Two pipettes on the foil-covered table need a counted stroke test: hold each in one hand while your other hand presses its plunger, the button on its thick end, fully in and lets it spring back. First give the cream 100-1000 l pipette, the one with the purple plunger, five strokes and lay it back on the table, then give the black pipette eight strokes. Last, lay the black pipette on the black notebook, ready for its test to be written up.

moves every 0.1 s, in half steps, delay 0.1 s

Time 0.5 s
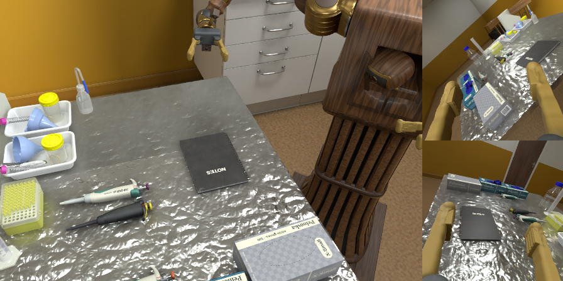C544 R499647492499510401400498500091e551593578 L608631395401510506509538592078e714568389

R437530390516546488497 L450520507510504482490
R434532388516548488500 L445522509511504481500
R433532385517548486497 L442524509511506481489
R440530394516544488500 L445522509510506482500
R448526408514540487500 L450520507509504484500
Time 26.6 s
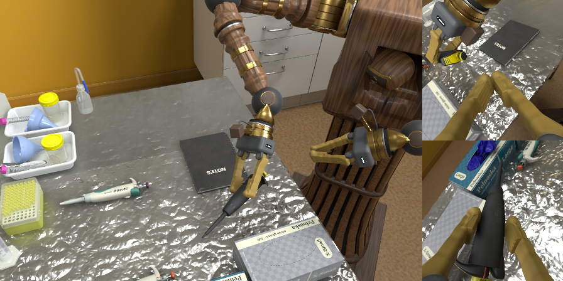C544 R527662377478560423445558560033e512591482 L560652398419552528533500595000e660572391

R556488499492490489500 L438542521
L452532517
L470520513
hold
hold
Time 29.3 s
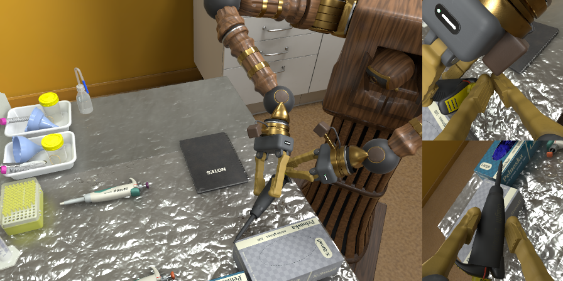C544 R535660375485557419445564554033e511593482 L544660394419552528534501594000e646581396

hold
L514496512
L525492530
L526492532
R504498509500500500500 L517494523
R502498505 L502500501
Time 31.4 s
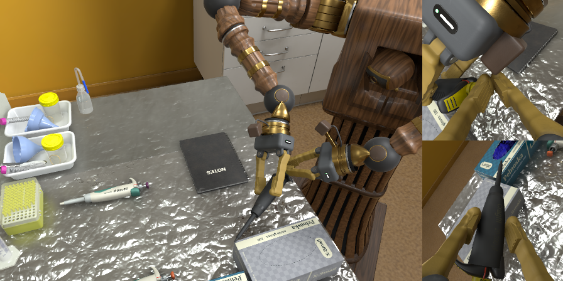C544 R535660376486557419445564554033e511593482 L545660394419552528533501594000e647581395

L510498510e488510505
L524494527e501502498
L525492530
L517494523
L502500501
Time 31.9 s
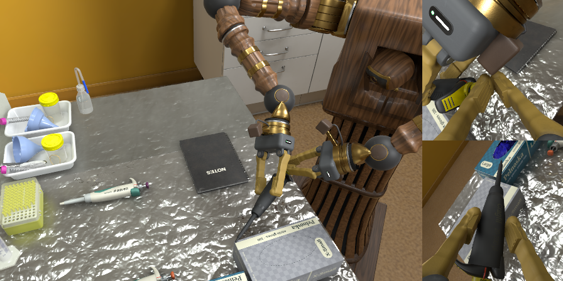C544 R536660376486557419445564554033e511593482 L547659397419552528533501594000e649579394

L488504484
L485506478
L485506478
hold
L498502492
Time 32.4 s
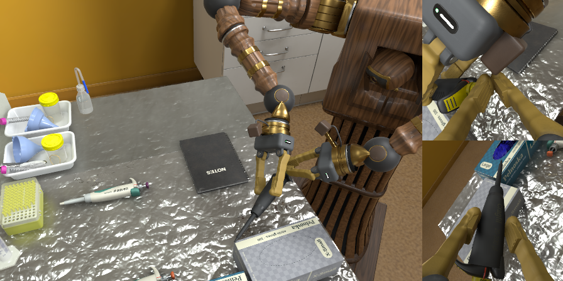C544 R535660376486557419445564554033e511593482 L545660394419552528533500594000e646581396

L511498509
L524494527
L525492530
L517494523
L501500503
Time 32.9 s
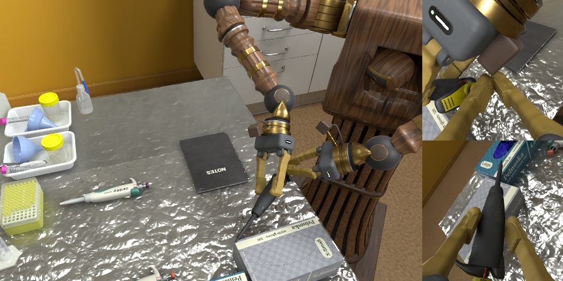C544 R536660376486557419445564554033e511593482 L547659397419552528533501594000e649579394

L490504485
L485506478
L486506476
hold
L498502492
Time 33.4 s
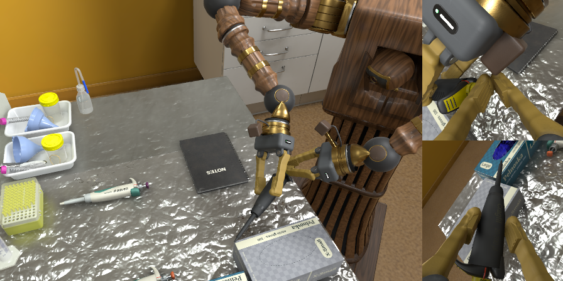C544 R535660375485557419445564554033e511593482 L545660394419552529534500594000e646581395

L513498509
L524494527
L525492530
L517494523
L502500501
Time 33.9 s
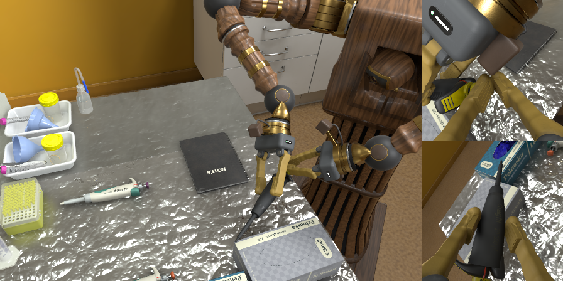C544 R536660376486557419445564554033e511593482 L547659397419552528533501594000e650580394

L490504485
L485506478
L485506478
L491504484
L498502492
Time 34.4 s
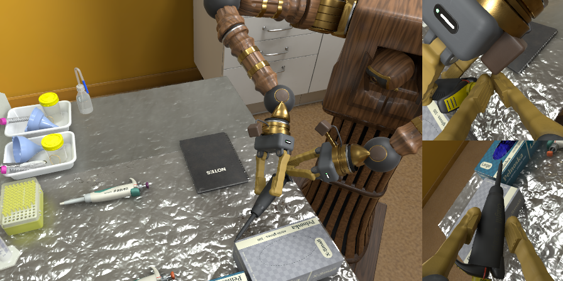C544 R535660376486556419445564554033e511593482 L545660394419552528533500594000e647581395

L510498510
L524494527e502502496
L525492530e506502494
L517494523e496506500
L501500503
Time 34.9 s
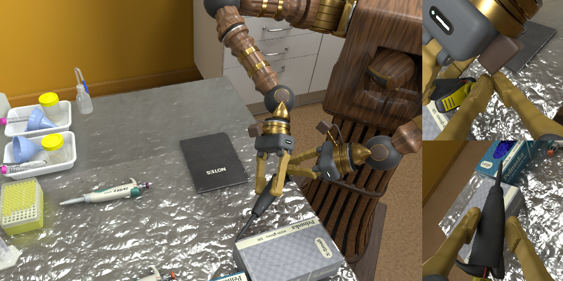C544 R536660376486557419445564554033e511593482 L547659397419552528533501594000e649579394

L490506485
L485506478
L486506476
hold
L498502492
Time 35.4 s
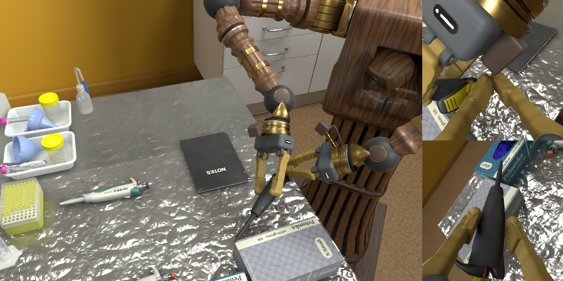C544 R535660375485556419445564554033e511593482 L545660394419552529534500594000e646581395

L512498511
L524494527
L525492530
L518494521
L502500501
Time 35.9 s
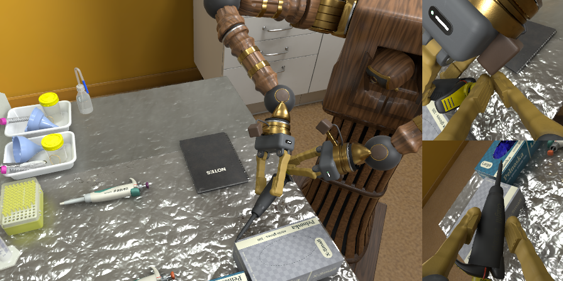C544 R536660376486557419445564554033e511593482 L547659397419552528533501594000e650579394

L490504485
L485506478
L485506478
hold
hold
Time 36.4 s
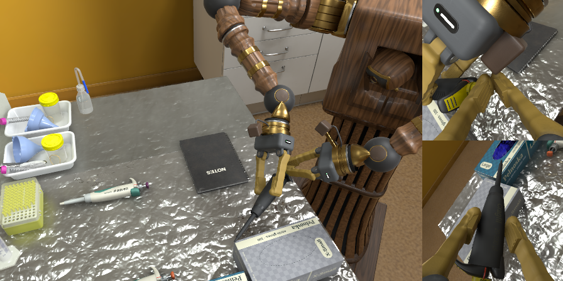C544 R535660375486557419445564554033e511593482 L545660394419552528533500594000e647581395

L498502492
hold
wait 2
L514496512
L528492529
L544482531
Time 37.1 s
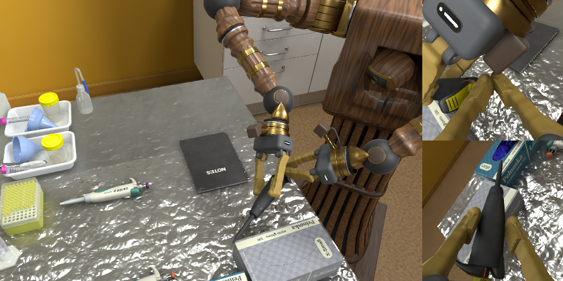C544 R535660375486557419445564554033e511593482 L545660394419552528533500594000e648580395

R505498507 L559470526e535478487
L577458513e551464487
R499500506 L589450508e559454492
R489506528502494508500 L586454506e556458494
R476512555504488518500 L572462506e541466500
